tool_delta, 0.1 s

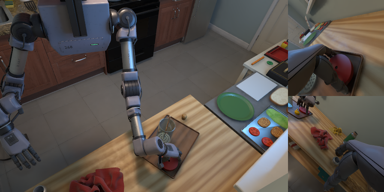R -443 800 371, 0 100 0, 74 0 -67, 96, tips 15 -12 123, 26 105 124, 5 106 125, -16 106 122, -40 102 103. L 203 975 427, 0 100 0, -95 0 -30, 96, tips 15 12 123, 26 -106 124, 5 -105 125, -16 -106 121, -38 -93 108. Base. Camera 998, 5 74 67, 100 -7 0

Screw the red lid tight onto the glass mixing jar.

R500500500t500500500i500500500m500500500r500500500 L500500500500500500485t500495501i499508501m500507500r501508501l500499500
